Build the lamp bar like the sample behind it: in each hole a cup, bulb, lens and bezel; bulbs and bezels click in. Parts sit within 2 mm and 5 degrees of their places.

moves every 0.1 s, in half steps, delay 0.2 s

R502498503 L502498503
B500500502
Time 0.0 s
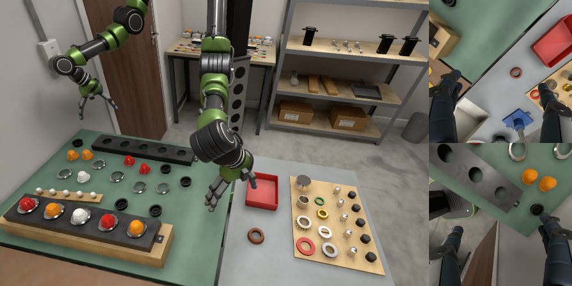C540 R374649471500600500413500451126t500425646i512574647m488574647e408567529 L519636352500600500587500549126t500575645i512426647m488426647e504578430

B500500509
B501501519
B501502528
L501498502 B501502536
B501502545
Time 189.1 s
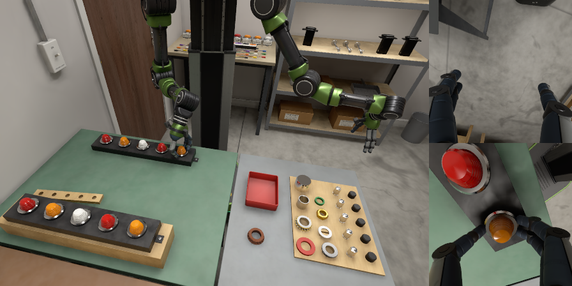C540 R469680443503600499555499583048t500468644i512534645m488533646e436636533 L682676471500600500498500600126t500575645i512426647m488426647e606617493

R497500502
R497496502
R498496504
hold
hold
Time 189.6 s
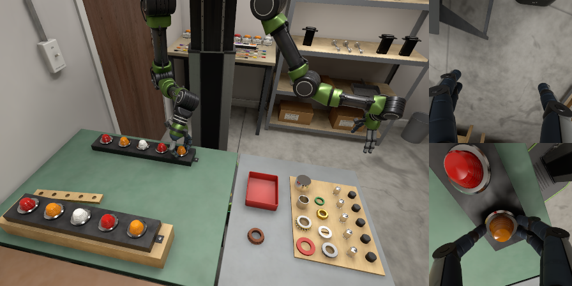C540 R469679443503600500555499583047t500469644i512534646m488533646e436636533 L682676470500600500498500600126t500575645i512426647m488426647e606618493

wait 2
R498500501
Rt500517496i500486498m500487497
Rt500506499i500495499m500495499
R497500502500502500500t500499500i500501500m500501500
R497500502499502503500t500498500i500502500m500502500
R497496502500500504500t500498500i500502500m500502500
R499484503500498504500
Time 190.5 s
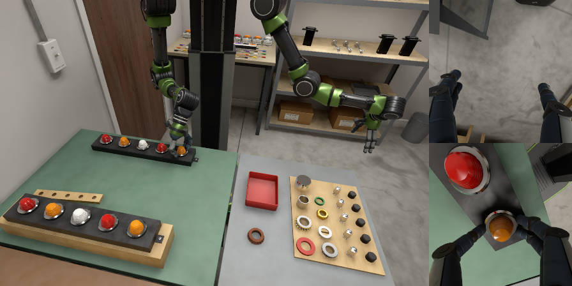C540 R468679444502600500556499583052t500466644i512535646m488534647e436636533 L682676470500600500498500600126t500575645i512426647m488426647e606617493

R498472501
R498472501t500499500i500499500m500501500
hold
Rt500498501i500500501
hold
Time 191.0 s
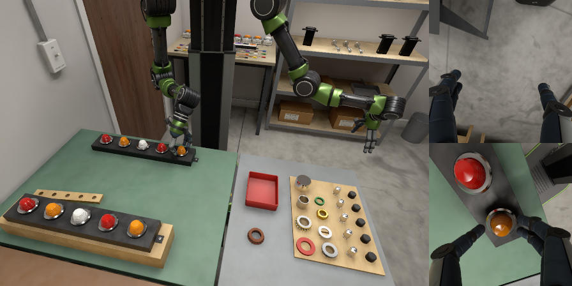C540 R468675444500600500555500583054t500465644i512536646m488535647e436636532 L682676470500600500498500600126t500575645i512426647m488426647e606617493

hold
R498500504500502500500t500504500i500496500m500496500
Rt500505500i500494499m500495500
Rt500505500m500495500
R498500501500500500500t500505500i500495500m500495500
Rt500505500i500496500m500495500
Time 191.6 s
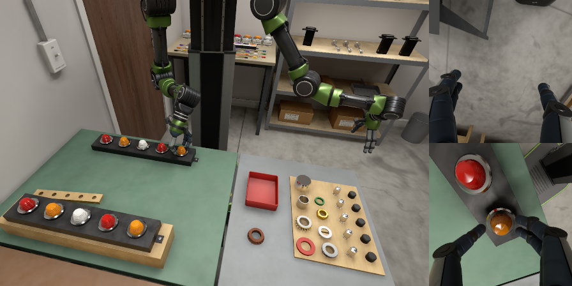C540 R468675444500600500556500583048t500467645i512532647m488532647e436636532 L682676470500600500498500600126t500575645i512426647m488426647e606617493

Rt500501500i500499500m500499500
Rt500508498i500494499m500494499
Rt500502500i500498500m500498500
R498506501t500507499i500495499m500494499
R498512501t500498501i500500501m500501500
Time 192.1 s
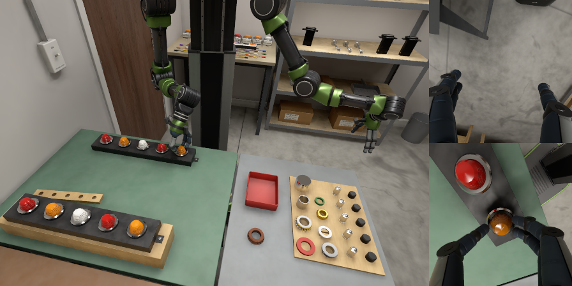C540 R468675444500600500556500583034t500475644i512526646m488526646e436636532 L682676470500600500498500600126t500575645i512426647m488426647e606617493

R499518503
R498522504m500502501
R498526504
R497532502
R497532502i500502501m500502501
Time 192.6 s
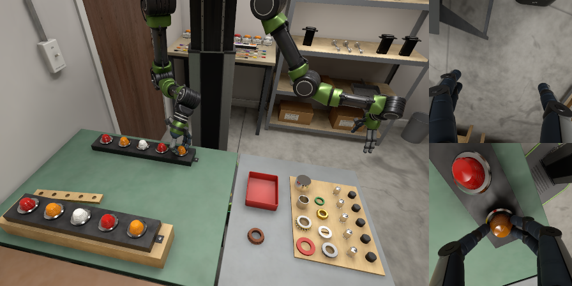C540 R468676444500600500556500583034t500473645i512525646m488525646e436636532 L682676471500600500498500600126t500575645i512426647m488426647e606617493

R496530500
R496516500i500503502m500503502
R496504500i500504502
R496492500t500504499i500500501m500500501
R497484502t500508498i500497500m500496500
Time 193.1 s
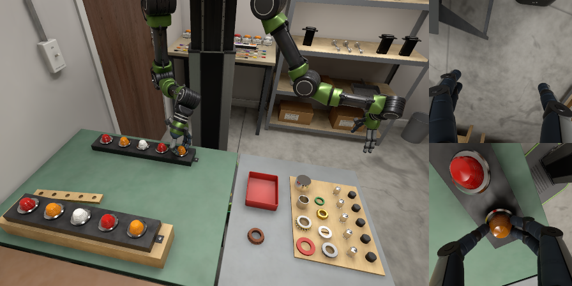C540 R469677444501600500556499583035t500473645i512524645m488524645e436636532 L682676471500600500498500600126t500575645i512426647m488426647e606617493

R498482504t500508498i500495500m500495500
Rt500496501i500502501m500502501
hold
hold
hold
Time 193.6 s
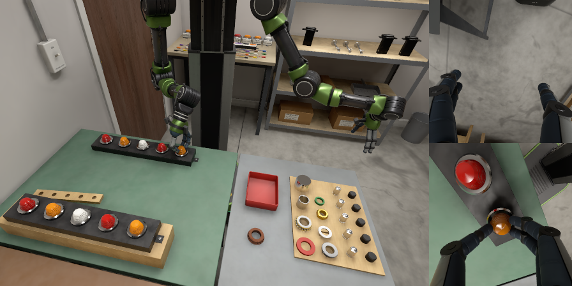C540 R468674444500600500556500583033t500475645i512525646m488524646e436636532 L682676470500600500498500600126t500575645i512426647m488426647e606617493

hold
R498496501t500499500i500501500m500501500
R498478501t500491500i500509500m500510500
R498454504t500482500i500518500m500518500
R489422509t500483500i500517500m500517500
R479400520
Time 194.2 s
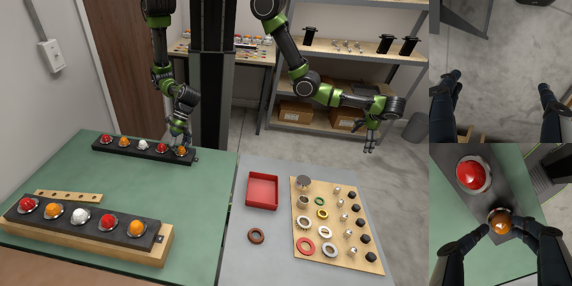C540 R468673444500600500556500583046t500468645i512531647m488531647e436636531 L682676470500600500498500600126t500575645i512426647m488426647e606617493

R459404537t500496500
R444422550
R442450551
R452468544
R470482528
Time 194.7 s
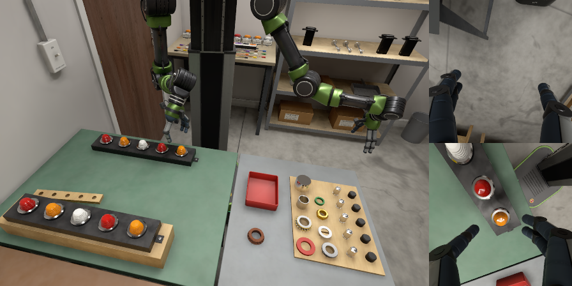C540 R462656449500600500556500583074t500454645i512545647m488545647e435636535 L682676470500600500498500600126t500575645i512426647m488426647e606617493

hold
R493498504
hold
R497500502
hold
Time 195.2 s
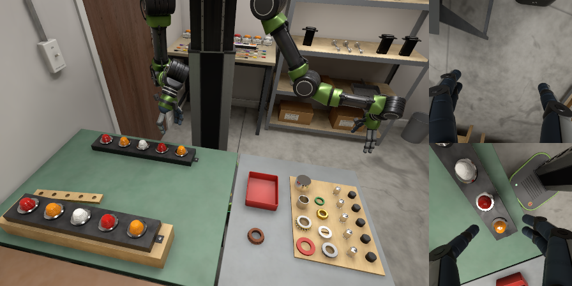C540 R457653453500600500556500583074t500454646i512545647m488545647e434635539 L682676470500600500498500600126t500575645i512426647m488426647e606617493

hold
hold
R497500502
hold
hold
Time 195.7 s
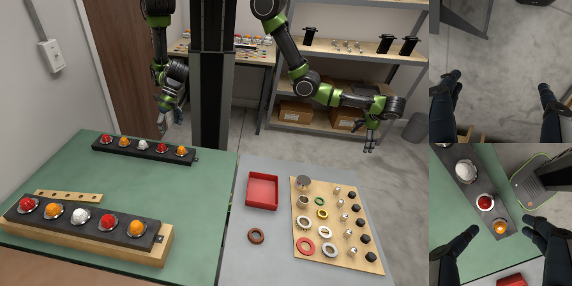C540 R457653454500600500556500583074t500454646i512545647m488545647e434635539 L682676470500600500498500600126t500575645i512426647m488426647e606617493

hold
hold
hold
hold
hold
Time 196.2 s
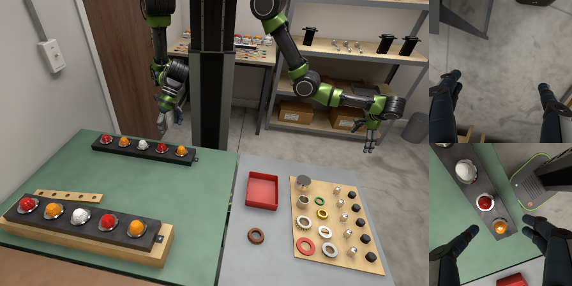C540 R457653453500600500556500583074t500454646i512545647m488545647e434635539 L682676470500600500498500600126t500575645i512426647m488426647e606617493

done
